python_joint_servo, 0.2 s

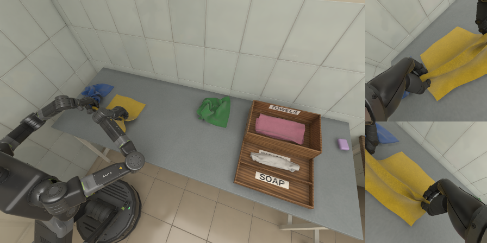R joints 71 35 -59 107 44 -88 54, 543 -122 93, 2 3 -100, 100 8 3, 5, tips 16 38 123, 21 58 125, 4 57 125, -13 53 122, -27 55 109. L joints 67 27 -54 105 39 -93 52, 544 88 92, 2 -4 -100, -100 9 -2, 4, tips 16 -42 122, 21 -60 124, 4 -61 124, -13 -57 122, -27 -59 109. Torso joints 254. Base. Camera 131 -790 1010, 47 26 -84, 37 -93 -7
right.servo_j([1.244, 0.616, -1.035, 1.866, 0.775, -1.531, 0.949])
right.gripper.move(0.005)
right.move_thumb(0.016, 0.038, 0.123)
right.move_index(0.021, 0.058, 0.125)
right.move_middle(0.004, 0.057, 0.125)
right.move_ring(-0.013, 0.053, 0.122)
right.move_little(-0.027, 0.055, 0.109)
left.servo_j([1.172, 0.476, -0.938, 1.825, 0.677, -1.621, 0.903])
left.gripper.move(0.004)
left.move_thumb(0.016, -0.042, 0.122)
left.move_index(0.021, -0.060, 0.124)
left.move_middle(0.004, -0.061, 0.124)
left.move_ring(-0.013, -0.057, 0.122)
left.move_little(-0.027, -0.059, 0.109)
torso.move(0.254)
base.move(0.000, 0.000, 0.000)

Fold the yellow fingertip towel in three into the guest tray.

right.servo_j([1.276, 0.608, -1.017, 1.847, 0.795, -1.539, 0.922])
right.gripper.move(0.000)
right.move_thumb(0.017, 0.052, 0.118)
right.move_index(0.020, 0.049, 0.122)
right.move_middle(0.004, 0.055, 0.124)
left.servo_j([1.205, 0.465, -0.927, 1.817, 0.675, -1.639, 0.900])
left.gripper.move(0.000)
left.move_thumb(0.016, -0.050, 0.119)
left.move_index(0.020, -0.053, 0.122)
left.move_middle(0.004, -0.058, 0.123)
left.move_little(-0.027, -0.060, 0.109)
